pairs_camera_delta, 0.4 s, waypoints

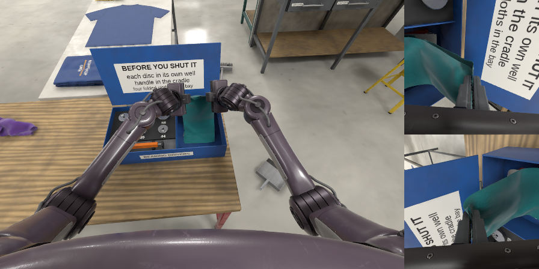R 28 -156 745, -34 -21 92, 6 97 25, 2. L -68 -147 741, 21 -25 94, -6 -97 -24, 2. Base. Head 0 56. Camera 748, 0 -55 -83

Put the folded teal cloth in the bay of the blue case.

R: position x=-6 y=-41 z=+66 rotation rx=-5.0 ry=+0.4 rz=-0.1 grip=-2 | L: position x=-8 y=-43 z=+65 rotation rx=-5.3 ry=+0.4 rz=-0.2 grip=-2
